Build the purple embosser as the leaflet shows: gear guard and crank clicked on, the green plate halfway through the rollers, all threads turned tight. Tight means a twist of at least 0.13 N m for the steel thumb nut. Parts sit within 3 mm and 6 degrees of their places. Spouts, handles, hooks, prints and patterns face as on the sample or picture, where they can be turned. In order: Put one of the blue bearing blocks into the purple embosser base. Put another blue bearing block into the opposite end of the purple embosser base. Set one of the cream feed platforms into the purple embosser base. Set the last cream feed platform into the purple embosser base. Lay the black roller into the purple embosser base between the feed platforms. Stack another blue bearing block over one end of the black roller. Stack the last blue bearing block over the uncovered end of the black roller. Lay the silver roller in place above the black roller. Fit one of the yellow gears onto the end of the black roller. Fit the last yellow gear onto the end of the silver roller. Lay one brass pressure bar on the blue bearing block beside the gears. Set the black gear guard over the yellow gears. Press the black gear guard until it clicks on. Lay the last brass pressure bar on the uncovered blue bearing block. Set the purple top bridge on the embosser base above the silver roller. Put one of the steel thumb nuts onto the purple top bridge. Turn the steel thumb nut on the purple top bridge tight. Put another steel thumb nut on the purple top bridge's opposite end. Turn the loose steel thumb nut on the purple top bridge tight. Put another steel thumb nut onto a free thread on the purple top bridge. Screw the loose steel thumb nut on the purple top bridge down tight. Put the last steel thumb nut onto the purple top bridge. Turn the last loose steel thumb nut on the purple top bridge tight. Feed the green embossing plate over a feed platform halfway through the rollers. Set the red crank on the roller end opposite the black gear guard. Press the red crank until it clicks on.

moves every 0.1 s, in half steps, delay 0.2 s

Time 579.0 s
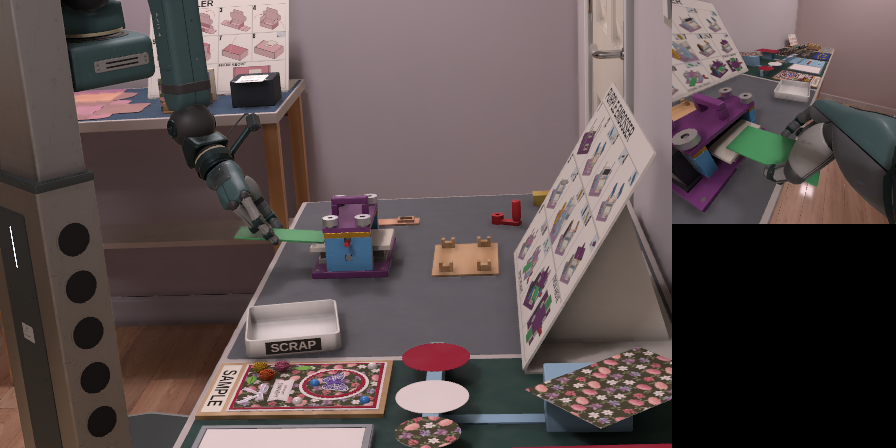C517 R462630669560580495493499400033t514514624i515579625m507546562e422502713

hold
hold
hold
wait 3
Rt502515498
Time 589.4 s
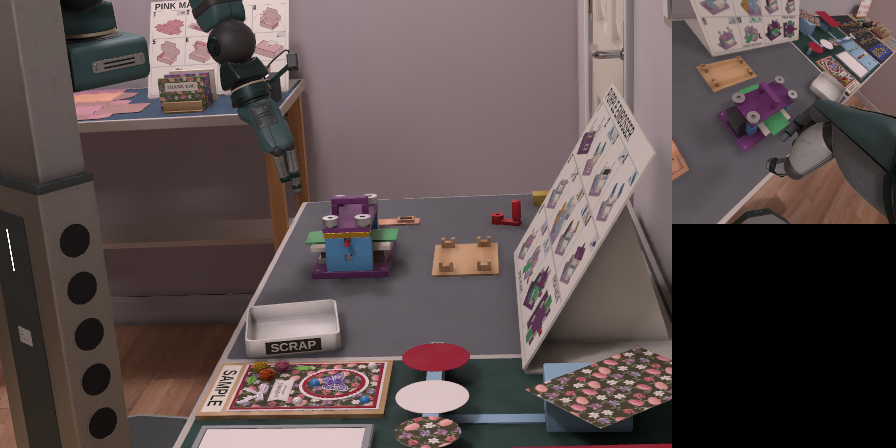C517 R471612685517593532525527407018t515523624i515571626m507543574e420481728

B481498580
R499500501 B480498585
B479498588
R500500500 B478498589
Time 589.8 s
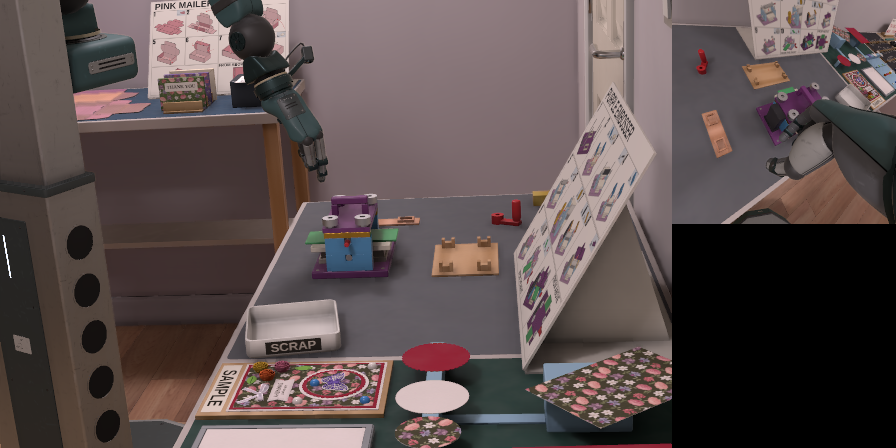C517 R481612705510593535545527415018t515523624i515571626m507543574e422481736

B478497589
B478497589
B479497585
B480498579
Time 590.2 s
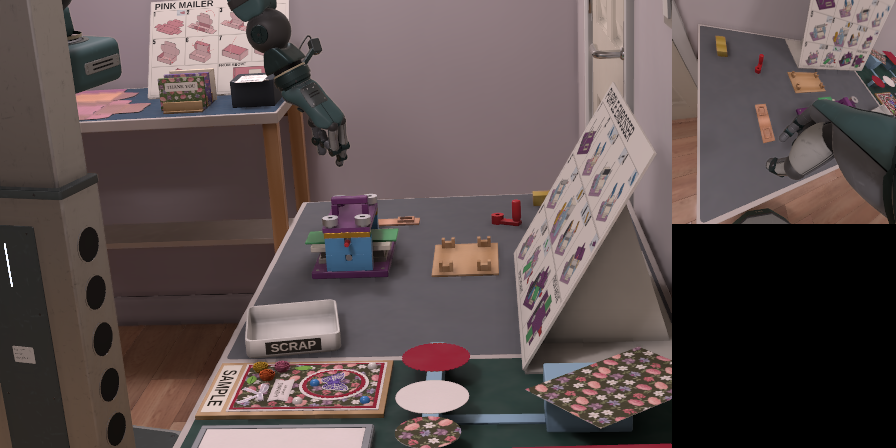C517 R487612729501593536564527428018t515523624i515571626m507543574e422481745

B482498573
B483498567
B485498559
R500500500 B487498549
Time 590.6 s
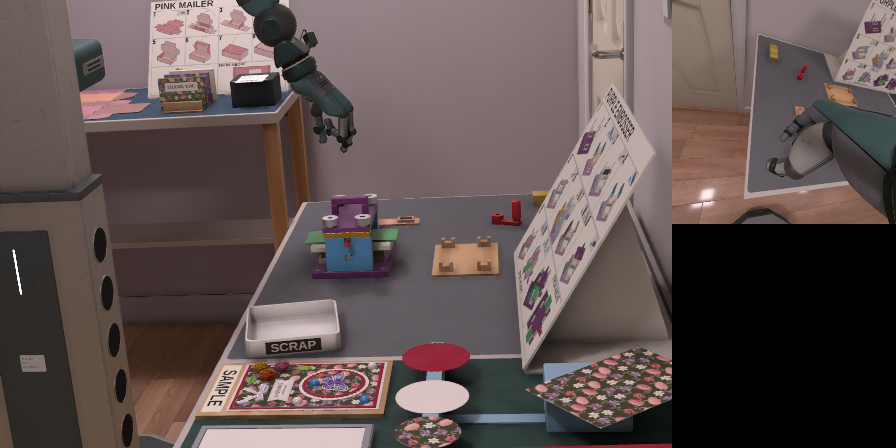C517 R487612751493593536579527444018t515523624i515571626m507543574e420481752

B489498539
R500500500 B492499528
B495499518
R500500500 B497499508
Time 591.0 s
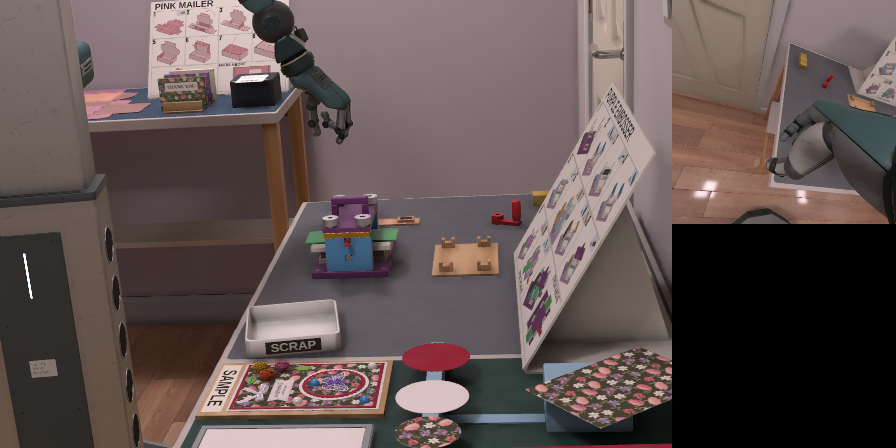C517 R485612763489593534585527455018t515523624i515571626m507543574e419481755

R501500499 B493499495
B480499478
B464500462
R500498492 B452501449
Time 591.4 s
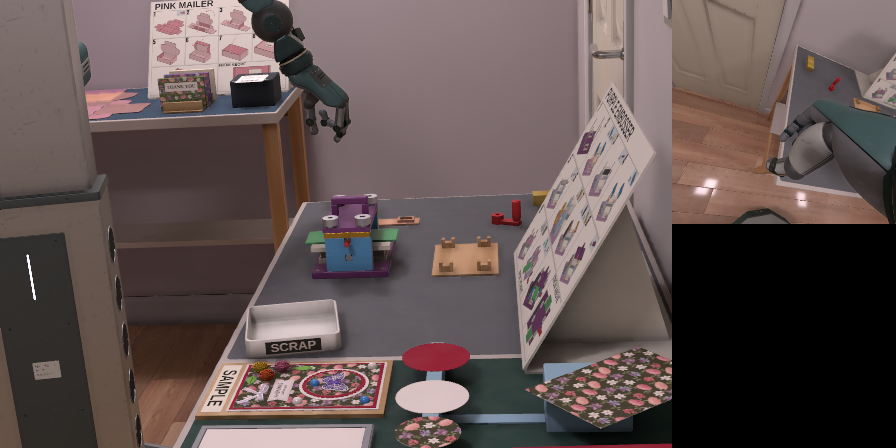C517 R484612765488593534586527457018t515523624i515571626m507543574e418481754

B447502443
B447502444
B454501452
B465501463
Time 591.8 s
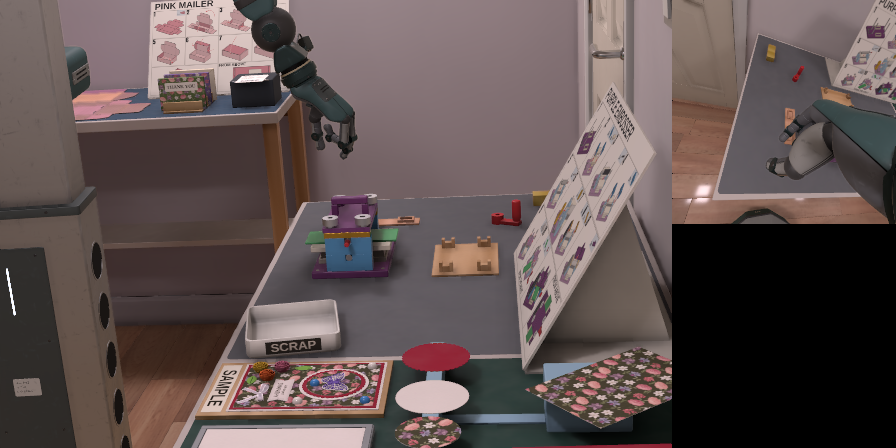C517 R487612727492593535580527446018t515523624i515571626m507543574e420481726

B480500477
R500500506
hold
hold
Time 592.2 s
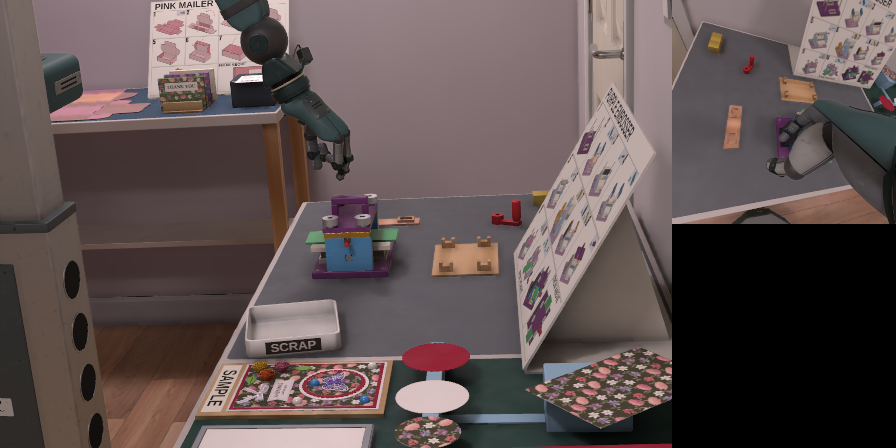C517 R485612696496593536573527437018t515523624i515571626m507543574e418481703

hold
hold
hold
hold
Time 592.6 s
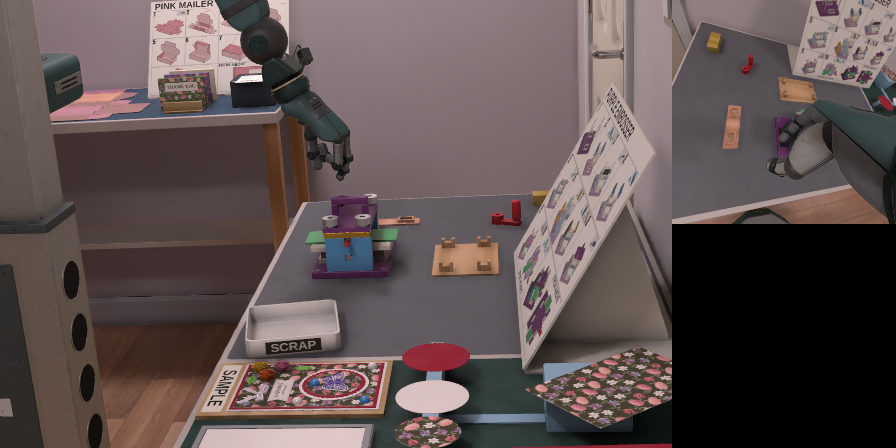C517 R485612697496593536573527438018t515523624i515571626m507543574e418481704

R500500500
hold
hold
R504496501499498499500
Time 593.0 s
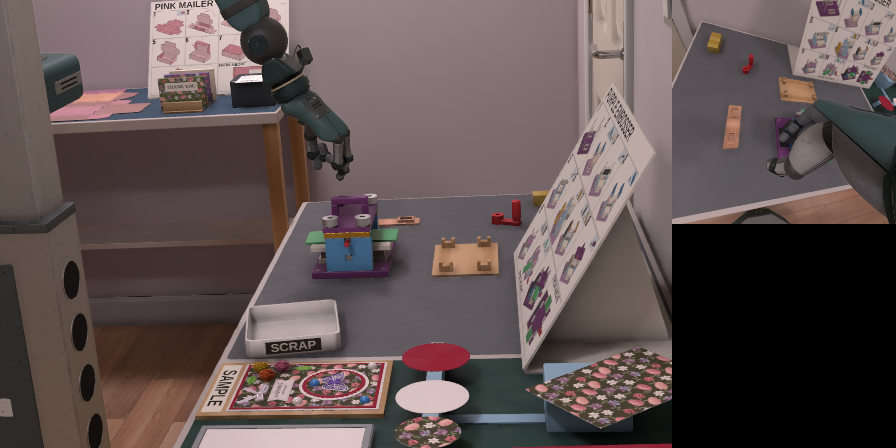C517 R485612697496593536573527438018t515523624i515571626m507543574e418481704

R510492501496492499500
R521494504493484496500
R534498505489478495500
R541500506486472492500
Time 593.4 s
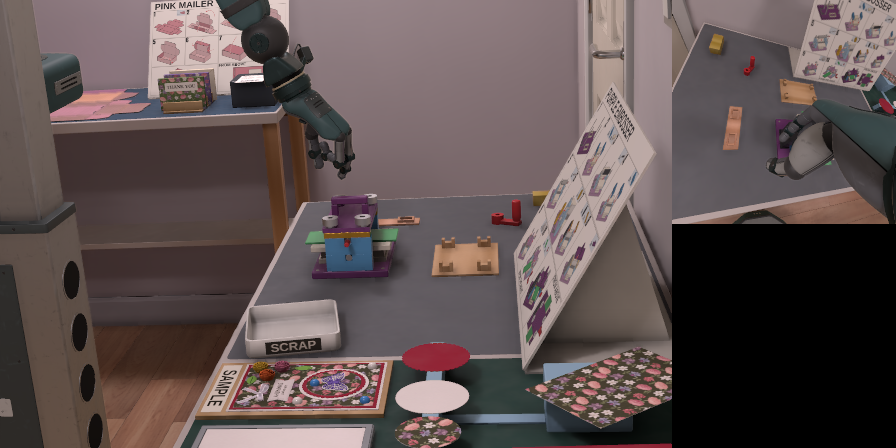C517 R487611698496594534576525440018t515523624i515571626m507543574e419481704

R545498507483468492500
R547498509483468492500
R546500510481470491500
R544500509481470491500
